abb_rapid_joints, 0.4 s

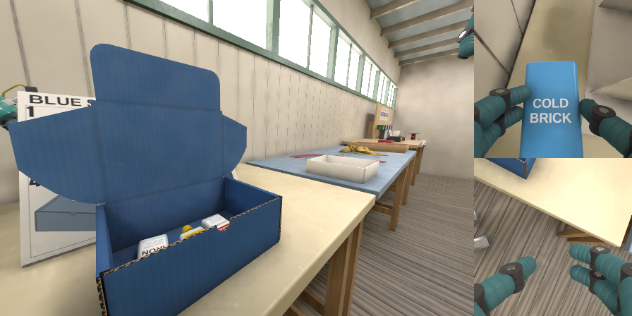R joints 80 93 -16 129 -70 94 -100, 401 -245 1085, 32 22 -92, 92 -31 25, 32, tips 0 -25 145, 12 24 147, -12 24 147. L joints 33 88 1 81 -72 69 -129, 556 501 943, 50 -36 -79, -59 -81 -1, 49, tips 0 34 146, 12 -29 146, -12 -36 147. Torso joints 411. Base. Camera 193 9 997, 98 9 -17, 9 -100 0
T_ROB_R: MoveAbsJ [80.4,93.2,-15.6,128.6,-69.7,94.0,-100.0], vmax, fine, tool0;
T_ROB_R: g_MoveTo 31.8;
T_ROB_R: Set_thumb [0.0,-25.0,145.4];
T_ROB_R: Set_index [11.5,23.9,146.6];
T_ROB_R: Set_middle [-11.5,23.8,146.5];
T_ROB_L: MoveAbsJ [33.0,87.7,1.2,80.7,-72.5,68.7,-128.9], vmax, fine, tool0;
T_ROB_L: g_MoveTo 49.2;
T_ROB_L: Set_thumb [0.0,33.7,145.5];
T_ROB_L: Set_index [11.5,-28.7,146.3];
T_ROB_L: Set_middle [-11.5,-36.3,146.8];
Set_torso [411.1];
Set_base [0.0,0.0,0.0];

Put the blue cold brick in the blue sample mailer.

T_ROB_R: MoveAbsJ [80.1,93.4,-15.4,128.5,-69.6,93.8,-100.2], vmax, fine, tool0;
T_ROB_R: g_MoveTo 32.3;
T_ROB_R: Set_thumb [0.0,-25.3,145.1];
T_ROB_R: Set_index [11.5,24.4,146.3];
T_ROB_R: Set_middle [-11.5,24.6,146.2];
T_ROB_L: MoveAbsJ [33.0,87.7,1.2,80.8,-72.5,68.7,-128.8], vmax, fine, tool0;
T_ROB_L: g_MoveTo 34.7;
T_ROB_L: Set_thumb [0.0,29.7,144.5];
T_ROB_L: Set_index [11.5,-29.7,146.3];
T_ROB_L: Set_middle [-11.5,-28.7,145.6];
Set_base [-13.0,-44.2,6.4];
